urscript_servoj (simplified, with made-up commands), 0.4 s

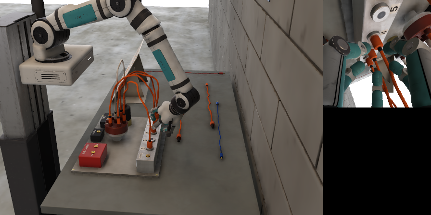R joints 15 61 88 25 72 -162, 498 -17 134, -45 54 -71, -46 55 70, 42, tips 0 -29 147, 27 -9 147, 17 23 147, -17 24 147, -27 -9 147. Torso joints 867. Base. Camera 633 -1346 832, -9 90 -42, 100 10 0
servoj([0.2704, 1.0654, 1.5328, 0.4313, 1.2546, -2.8293])
rq_move(188)
set_thumb([0.000, -0.029, 0.147])
set_index([0.027, -0.009, 0.147])
set_middle([0.017, 0.023, 0.147])
set_ring([-0.017, 0.024, 0.147])
set_little([-0.027, -0.009, 0.147])
set_torso([0.867])
set_base([0.000, 0.000, 0.0000])

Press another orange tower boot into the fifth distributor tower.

servoj([0.2710, 0.9538, 1.6054, 0.4244, 1.2112, -2.6218])
rq_move(206)
set_thumb([0.000, -0.023, 0.145])
set_index([0.019, -0.006, 0.144])
set_middle([0.012, 0.017, 0.144])
set_ring([-0.012, 0.017, 0.144])
set_little([-0.019, -0.006, 0.144])
